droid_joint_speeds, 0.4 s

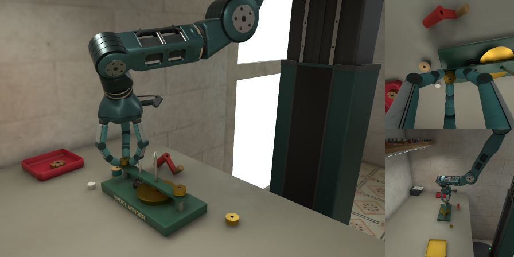R joints 7 17 66 -37 -97 -70, 435 -109 75, 0 0 -100, 45 89 0, 26, tips 0 -21 153, 19 11 152, -18 10 152. Torso joints 834. Base. Camera 628 484 340, -51 -80 -31, -84 54 0

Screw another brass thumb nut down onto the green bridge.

[0.10, -0.49, 0.67, 0.24, 1.31, -1.99, 0.79, 0.000, -0.005, 0.000, 0.000, 0.002, 0.000, -0.003, 0.001, 0.000, 0.000, 0.000, 0.000, 0.000]
